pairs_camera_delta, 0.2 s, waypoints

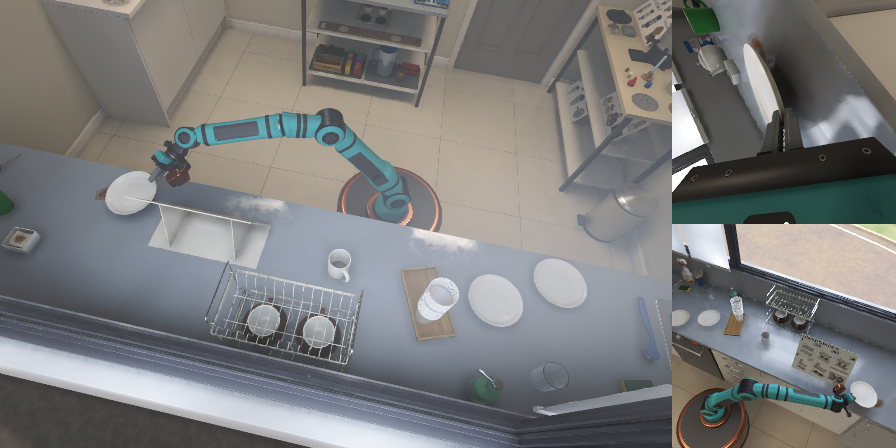R -727 -177 1536, -69 71 16, 37 15 92, 4. Base. Camera 1329, 6 -51 -86

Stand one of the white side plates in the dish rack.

position x=+1 y=-10 z=-17 rotation rx=-0.4 ry=-0.5 rz=+0.3 grip=-4 | base forward=+0 left=+0 turn_left=+0.0
